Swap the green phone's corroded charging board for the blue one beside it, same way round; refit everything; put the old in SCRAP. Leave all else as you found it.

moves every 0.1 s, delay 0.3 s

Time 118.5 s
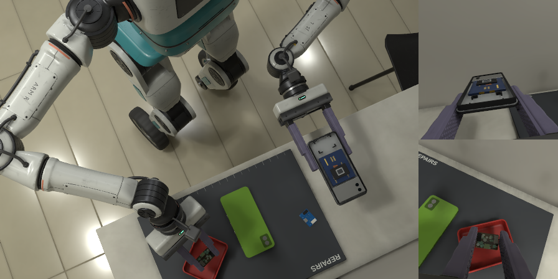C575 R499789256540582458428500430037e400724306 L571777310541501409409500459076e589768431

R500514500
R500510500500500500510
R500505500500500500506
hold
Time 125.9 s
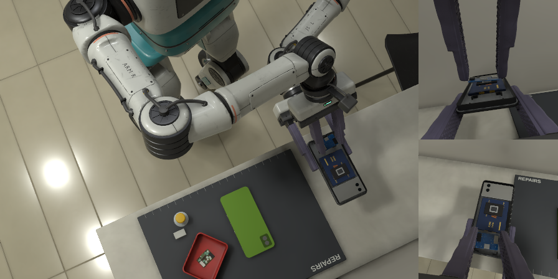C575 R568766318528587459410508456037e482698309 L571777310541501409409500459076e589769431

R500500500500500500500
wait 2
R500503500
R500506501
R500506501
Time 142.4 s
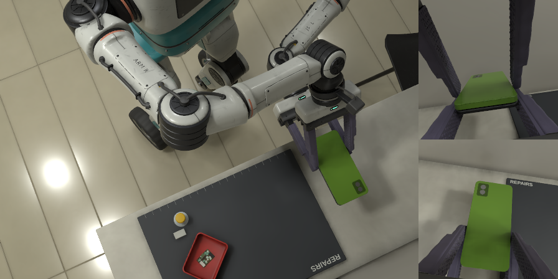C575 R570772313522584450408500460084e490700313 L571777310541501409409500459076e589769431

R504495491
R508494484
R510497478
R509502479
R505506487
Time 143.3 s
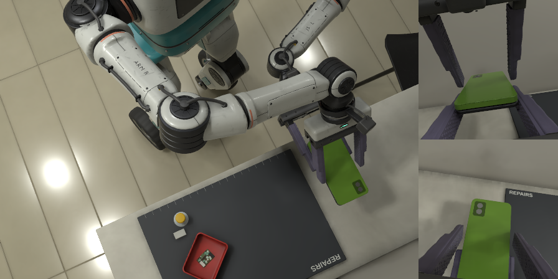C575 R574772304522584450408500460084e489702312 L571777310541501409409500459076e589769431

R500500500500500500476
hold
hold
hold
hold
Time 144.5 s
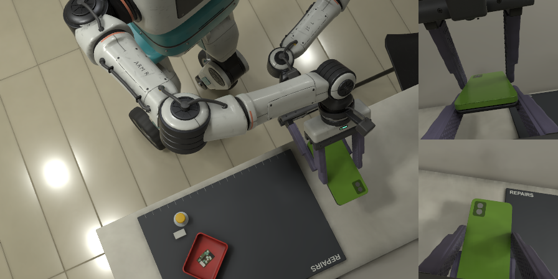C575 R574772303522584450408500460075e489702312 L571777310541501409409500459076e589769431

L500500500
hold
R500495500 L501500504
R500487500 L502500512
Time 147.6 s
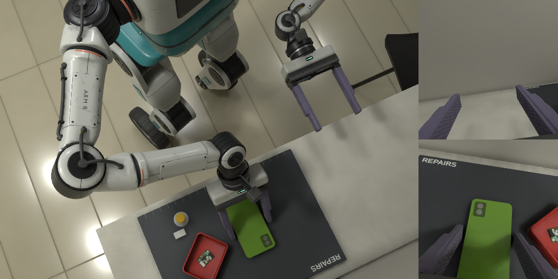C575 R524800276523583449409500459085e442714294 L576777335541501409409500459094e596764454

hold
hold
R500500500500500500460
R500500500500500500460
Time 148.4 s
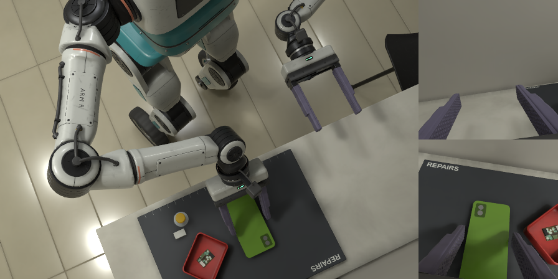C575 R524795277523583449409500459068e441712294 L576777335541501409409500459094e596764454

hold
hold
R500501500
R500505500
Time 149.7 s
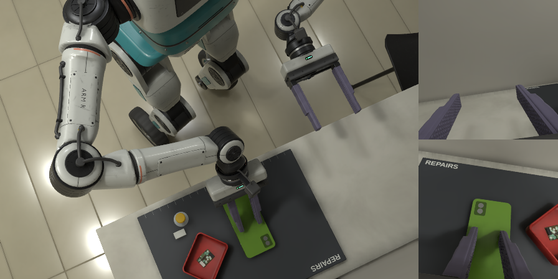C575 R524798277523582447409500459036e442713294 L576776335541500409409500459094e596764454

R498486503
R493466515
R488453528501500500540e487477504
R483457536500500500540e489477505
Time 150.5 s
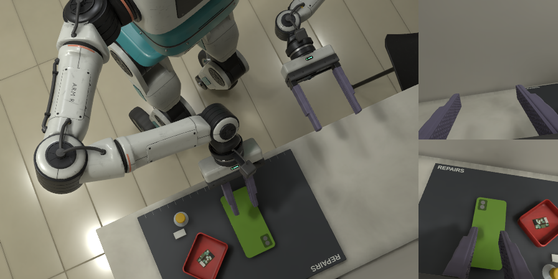C575 R519781288523583449409500459036e436705296 L576776335541501409409500459094e596764454

R498498503501500500500
R500500500500500500500
hold
hold
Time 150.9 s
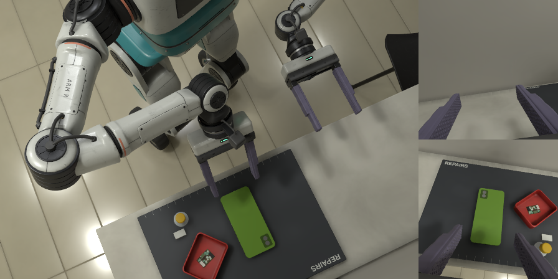C575 R515774298522583449409500459090e435701297 L576777335541501409409500459094e596764454

hold
hold
hold
hold
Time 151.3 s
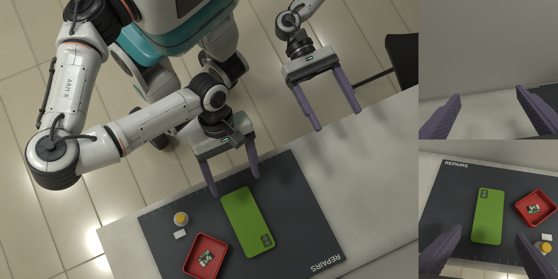C575 R515774298522583449409500460090e435701297 L576777335541501409409500459094e596764454

hold
hold
hold
hold
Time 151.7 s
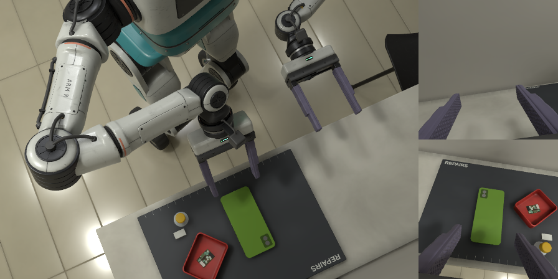C575 R515774298522583449409500460090e435701297 L576777335541501409409500459094e596764454

hold
hold
hold
hold
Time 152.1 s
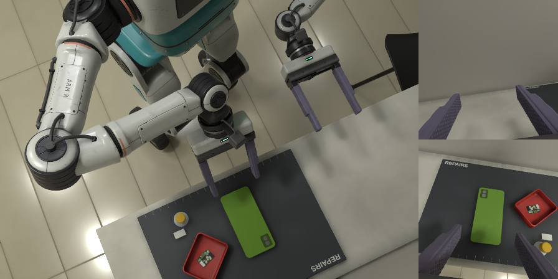C575 R515774298522583449409500459090e435701297 L576777335541501409409500459094e596764454

done
